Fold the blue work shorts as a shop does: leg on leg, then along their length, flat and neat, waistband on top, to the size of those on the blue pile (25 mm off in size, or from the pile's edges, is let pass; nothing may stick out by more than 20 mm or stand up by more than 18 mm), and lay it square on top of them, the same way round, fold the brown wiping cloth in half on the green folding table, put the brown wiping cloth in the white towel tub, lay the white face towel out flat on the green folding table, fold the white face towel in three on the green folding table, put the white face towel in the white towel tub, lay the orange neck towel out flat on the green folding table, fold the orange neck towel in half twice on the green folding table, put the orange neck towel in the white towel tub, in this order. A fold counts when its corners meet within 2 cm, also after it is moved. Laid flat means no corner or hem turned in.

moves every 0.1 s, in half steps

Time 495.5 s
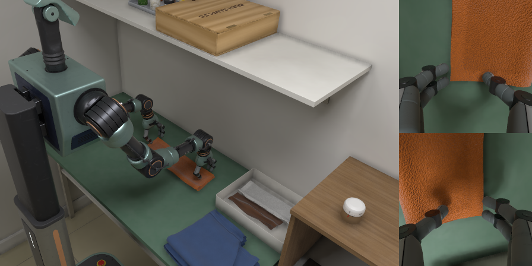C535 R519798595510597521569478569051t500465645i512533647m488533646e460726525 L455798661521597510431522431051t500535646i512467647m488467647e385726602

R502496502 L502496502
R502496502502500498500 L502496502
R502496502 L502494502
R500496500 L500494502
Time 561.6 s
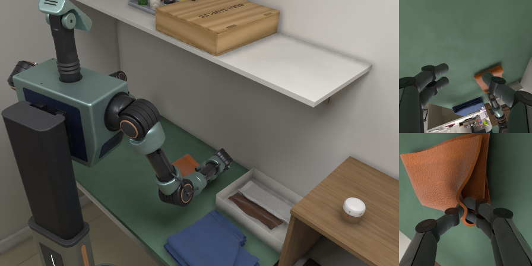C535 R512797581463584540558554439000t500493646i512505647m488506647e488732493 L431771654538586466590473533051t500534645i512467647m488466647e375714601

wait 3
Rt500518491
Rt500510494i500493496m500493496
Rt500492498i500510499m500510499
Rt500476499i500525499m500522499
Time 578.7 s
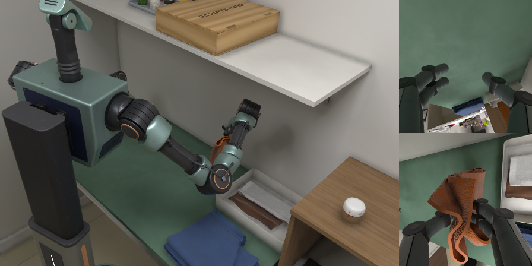C535 R543737576481590540564542436008t500480645i512506647m488505647e520711486 L431771654538586466590473533051t500534645i512467647m488466647e375714601

R529496467
R529496467
R529498469
R529498469
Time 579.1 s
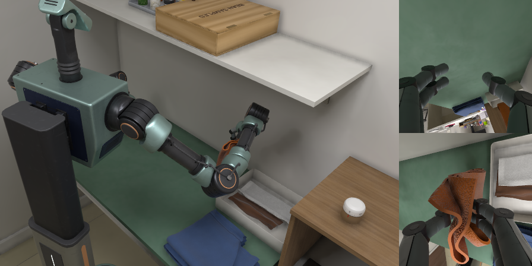C535 R550737569481590540564542436008t500480645i512506647m488505647e524705478 L431771654538586466590473533051t500534645i512467647m488466647e375714601

R529500467
R529502467
R527502466
R529502467
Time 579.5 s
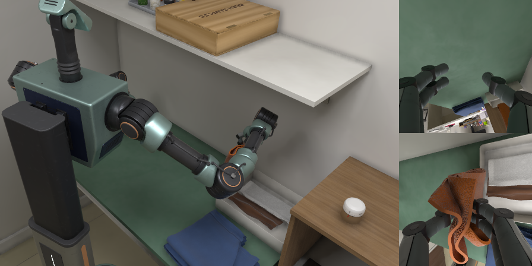C535 R556738562481590540564542436008t500480645i512506647m488505647e527699471 L431771654538586466590473533051t500534645i512467647m488466647e375714601

R529502467
R525504470
R520504474
R514502480
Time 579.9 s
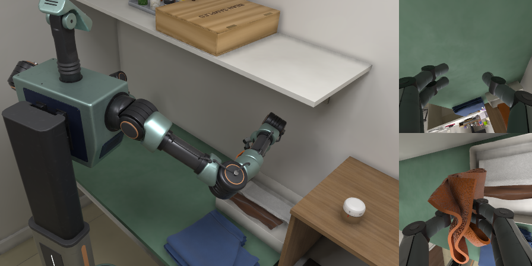C535 R562739556481590540564542436008t500480645i512506647m488505647e528694467 L431771654538586466590473533051t500534645i512467647m488466647e375714601

R510500486
R504498492
R498496496
hold
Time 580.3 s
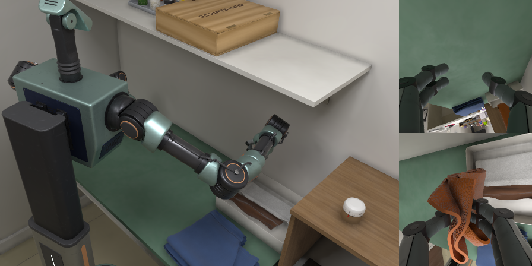C535 R564739554481590540564542436008t500480645i512506647m488505647e529693466 L431771654538586466590473533051t500534645i512467647m488466647e375714601

hold
hold
hold
hold
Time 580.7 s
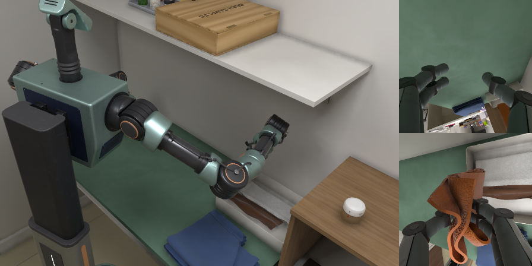C535 R564739554481590540564542436008t500480645i512506647m488505647e529693466 L431771654538586466590473533051t500534645i512467647m488466647e375714601

hold
hold
hold
R496496498
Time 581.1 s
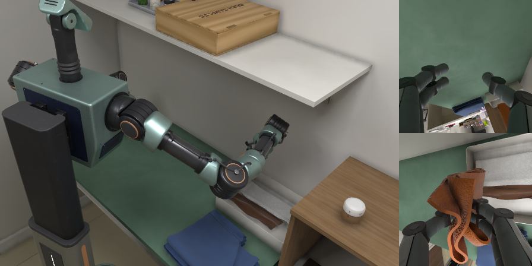C535 R564739554481590540564542436008t500480645i512506647m488505647e529693466 L431771654538586466590473533051t500534645i512467647m488466647e375714601

hold
hold
hold
hold
hold
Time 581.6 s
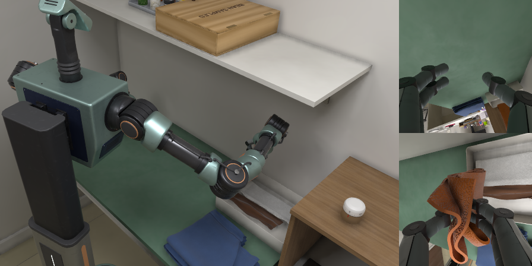C535 R564739554481590540564542436008t500480645i512506647m488505647e529692466 L431771654538586466590473533051t500534645i512467647m488466647e375714601

R496498498 L498500498
R496510498e500516502 L498510498e502510502
R496526498e500534502 L496526498e502528502
R496540500e498548504 L496542498e502538504
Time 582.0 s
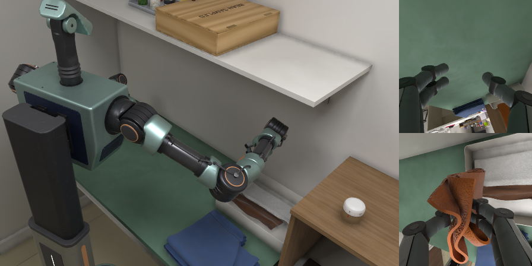C535 R564744554481590540564542436008t500480645i512506647m488505647e528695466 L431775653538586466590473533051t500534645i512467647m488466647e375717601

R498548500e496552506 L498550500e502538504
R498546498e498548504 L498546500e504536504
R496538498e498544502 L498540498e502536502
R496534498e500542502 L496536498e502538502
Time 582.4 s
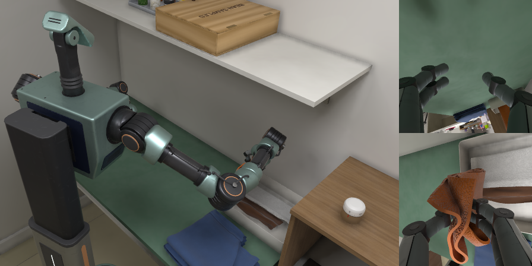C535 R564754554481590540564542436008t500480645i512506647m488505647e528705466 L431786654538586466590473533051t500534645i512467647m488466647e375726601

R496524498e502538502 L496526498e500538502
R498510498e502524502 Le500524502
L498500500
hold
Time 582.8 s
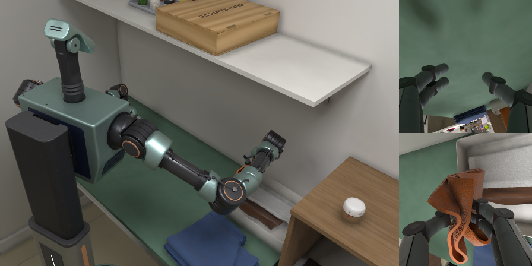C535 R564757554481590539564542436008t500480645i512506647m488505647e529710466 L431788654538586466590473533051t500534645i512467647m488466647e375732601

hold
hold
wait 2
R498502498
R498508498
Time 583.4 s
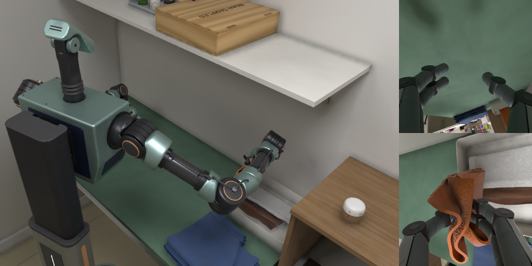C535 R564757554481590540564542436008t500480645i512506647m488505647e528710466 L431788654538586466590473533051t500534645i512467647m488466647e375732601

R500514496
R504518496500498500500
R506522494
R508522494500498500500
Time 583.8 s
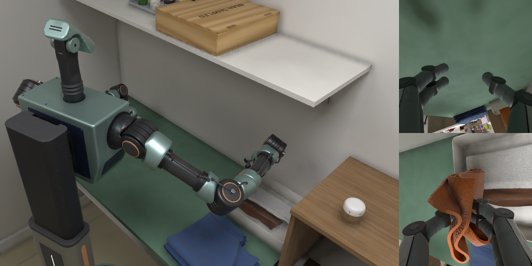C535 R565761553480590539565542437008t500480645i512506647m488505647e527713468 L431788654538586466590473533051t500534645i512467647m488466647e375732601

R512522490
R512520488
R512520486
R514520484
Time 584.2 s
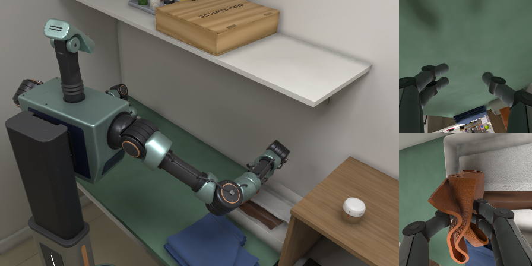C535 R569767551480590539565542437008t500480645i512506647m488505647e527715469 L431788654538586466590473533051t500534645i512467647m488466647e375732601

R514520484
R514518484
R514518486
R514518486
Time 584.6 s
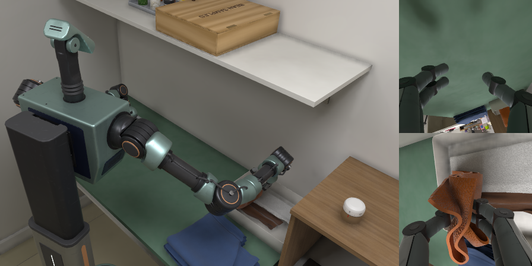C535 R572771548480590539565542437008t500480645i512506647m488505647e526716470 L431788654538586466590473533051t500534645i512467647m488466647e375732601

R514520484
R514518486
R514518486
R514518486
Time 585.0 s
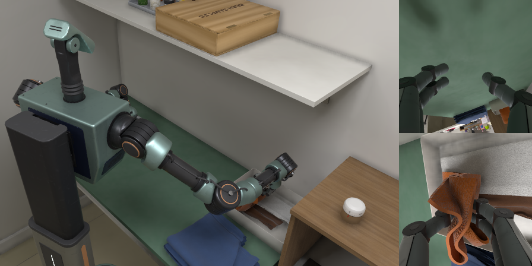C535 R576776545480590539565542437008t500480645i512506647m488505647e526718472 L431788654538586466590473533051t500534645i512467647m488466647e375732601

R514518486
R514518486
R512520486498500498500
R512520486
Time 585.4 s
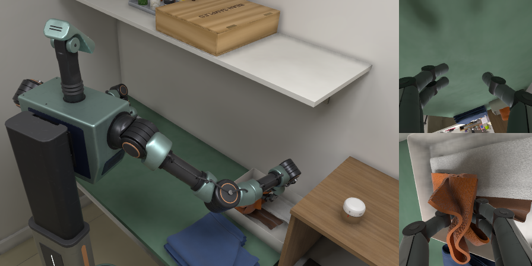C535 R580781542480590539565542437008t500480645i512506647m488505647e526719475 L431788654538586466590473533051t500534645i512467647m488466647e375732601

R512516488
R510514490500500498500
R506510492
R502508492
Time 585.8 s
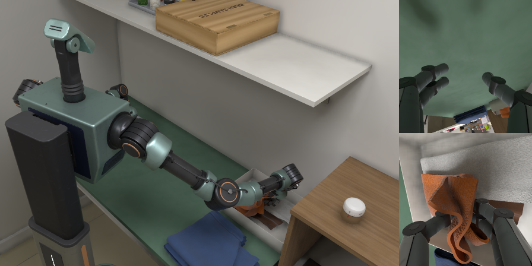C535 R583785540480590538566541437008t500480645i512506647m488505647e526719478 L431788654538586466590473533051t500534645i512467647m488466647e375732601

hold
hold
hold
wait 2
R498500498
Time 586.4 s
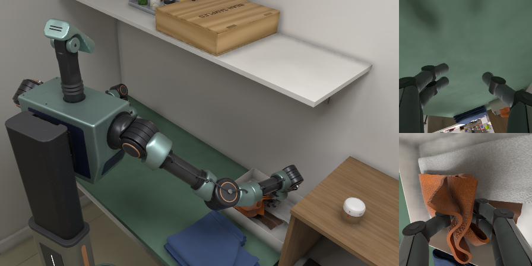C535 R583786540481590538566541437008t500480645i512506647m488505647e526720478 L431788654538586466590473533051t500534645i512467647m488466647e375732601

R500502498
R502506496
R504508496
R504510494
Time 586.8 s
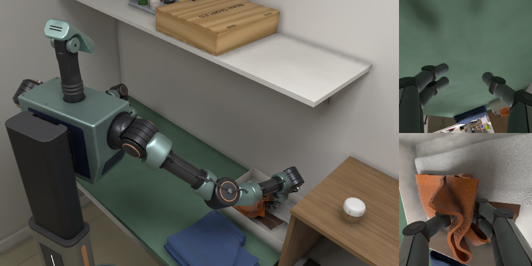C535 R584788539481590538566541437008t500481645i512506647m488506647e526720480 L431788654538586466590473533051t500534645i512467647m488466647e375732601

R504512494
R506514494
R504514494498500500500
R504512494
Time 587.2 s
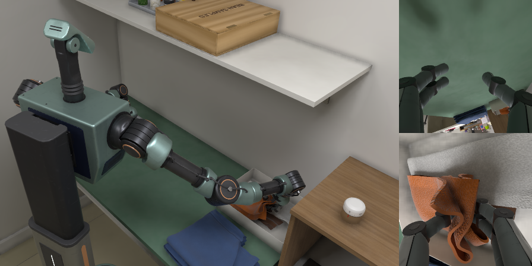C535 R586791538480590538566541437008t500481645i512506647m488506647e526720483 L431788654538586466590473533051t500534645i512467647m488466647e375732601

R502510496498500500500
R500508498
R498504498
R498500498
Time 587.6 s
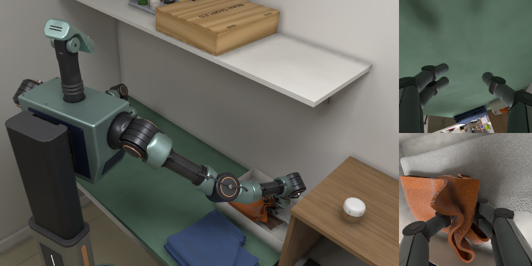C535 R586794537480591537566541436008t500481645i512506647m488506647e527720486 L431788654538586466590473533051t500534645i512467647m488466647e375732601

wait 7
Rt500517493i500486493m500487493
Rt500504498i500503498m500504498
Rt500487500i500523500m500523500
Rt500480501i500524500m500526500
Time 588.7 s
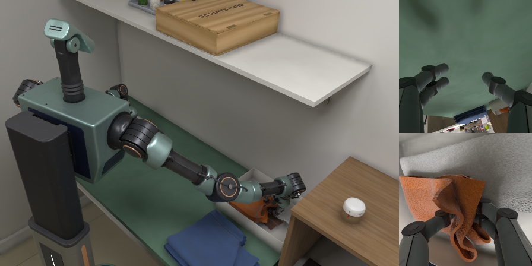C535 R587794537480591537566540436017t500479645i512513647m488513647e527720486 L431788654538586466590473533051t500534645i512467647m488466647e375732601

Rt500479500i500529498m500530499
Rt500488500i500517499m500517499
Rt500496500i500509499m500508499
Ri500502500m500501500
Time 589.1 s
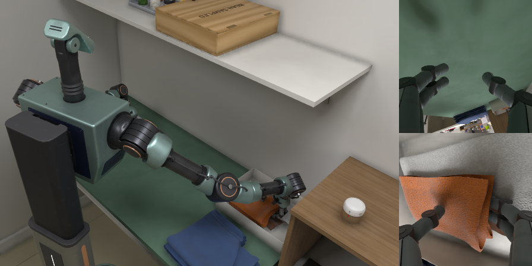C535 R587794537480591537566540436061t500460645i512538647m488538646e527720486 L431788654538586466590473533051t500534645i512467647m488466647e375732601

Rt500501500
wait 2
R496496498498500498500
R496496500496500496500
R496494500494500494500
R496494498494500494500
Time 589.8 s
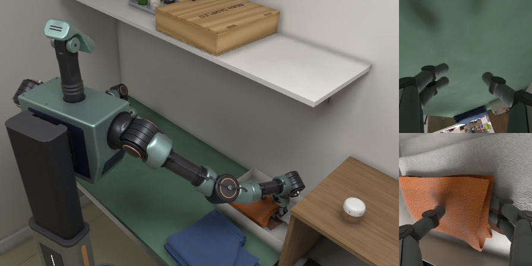C535 R586794537482592535567537435061t500460645i512538647m488538646e526721485 L431788654538586466590473533051t500534645i512467647m488466647e375732601

R496496498494500494500
R498496498494500494500
R498496498494500494500
R500496498494500494500
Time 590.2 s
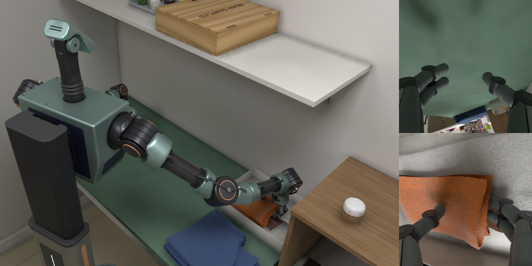C535 R587793537487594530568531434061t500460645i512538647m488538646e525722483 L431788654538586466590473533051t500534645i512467647m488466647e375732601

R500496496494500492500
R500496494494500492500
R502496494494500494500
R504496494494500496500
